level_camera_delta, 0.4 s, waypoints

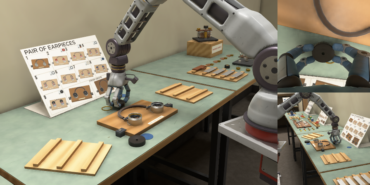R -100 499 1242, -5 100 1, -41 -1 -91, 43, tips 18 -31 132, 18 28 130, -18 29 130, -18 -31 131. Camera 1336, -1 34 94, 100 2 0

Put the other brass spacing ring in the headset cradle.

R519504548499500495485t500508497i500487495m500487495r500513496
